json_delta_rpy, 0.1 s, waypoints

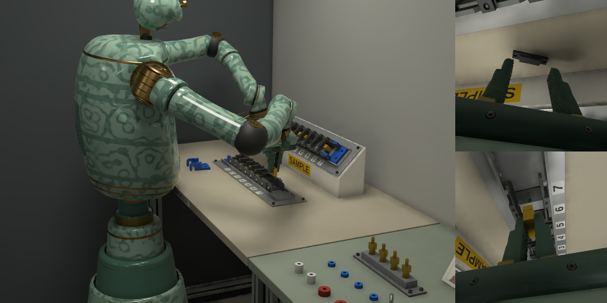R 439 -116 84, -4 26 -96, -98 -20 -1, 11. L 488 148 63, 24 -5 -97, 23 97 1, 45. Base. Camera -91 -2079 727, 18 94 -28, 98 -19 0

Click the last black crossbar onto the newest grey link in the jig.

{"right": {"position": {"x": 0.0, "y": 0.0, "z": -10.0}, "rotation": {"roll": 0.0, "pitch": 0.0, "yaw": -0.1}, "grip": 0.00}, "left": {"position": {"x": 9.8, "y": -1.9, "z": -10.0}, "rotation": {"roll": 0.1, "pitch": 0.0, "yaw": -0.5}}, "base": {"forward": 0.0, "left": 0.2, "turn_left": 0.0}}
